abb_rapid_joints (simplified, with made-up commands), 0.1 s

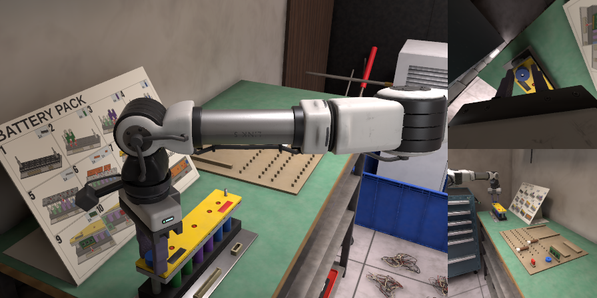R joints -67 98 99 47 77 88 -37, 741 473 98, 1 0 -100, 85 -53 1, 36. Torso joints 614. Base. Camera 446 924 557, 33 -83 -45, -93 -37 0
MoveAbsJ [-66.7,98.1,99.0,46.7,77.5,88.4,-37.4], v10, fine, tool0;
g_MoveTo 35.8;
Set_torso [614.1];
Set_base [0.0,0.0,0.0];

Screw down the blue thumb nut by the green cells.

MoveAbsJ [-66.5,98.7,100.2,46.8,76.6,87.8,-65.4], v50, fine, tool0;
